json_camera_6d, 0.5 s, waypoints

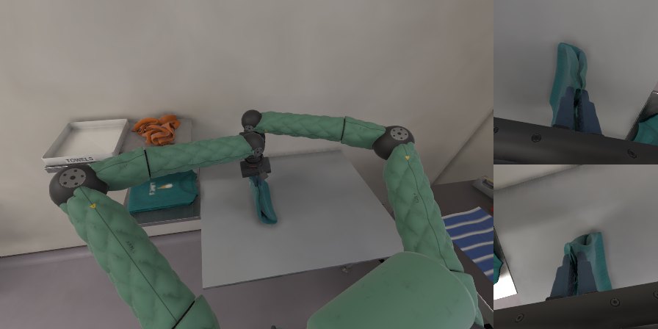R 26 -66 1087, 2 52 85, 99 -12 5, 7. L 45 76 935, 12 68 72, -98 18 0, 7. Base. Camera 966, 2 -74 -67
{"right": {"position": [0.026, -0.066, 1.087], "rotation": [-0.129, -0.844, 0.521, 0.991, -0.119, 0.052], "gripper": 0.007}, "left": {"position": [0.045, 0.076, 0.935], "rotation": [0.134, 0.707, -0.694, -0.983, 0.183, -0.003], "gripper": 0.007}, "base": [0.000, 0.000, 0.000]}

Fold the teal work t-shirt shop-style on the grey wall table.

{"right": {"position": [0.110, -0.081, 1.089], "rotation": [-0.087, -0.831, 0.549, 0.989, -0.007, 0.146], "gripper": 0.008}, "left": {"position": [0.129, 0.061, 0.936], "rotation": [0.126, 0.708, -0.694, -0.992, 0.071, -0.108], "gripper": 0.007}, "base": [0.000, 0.000, 0.001]}
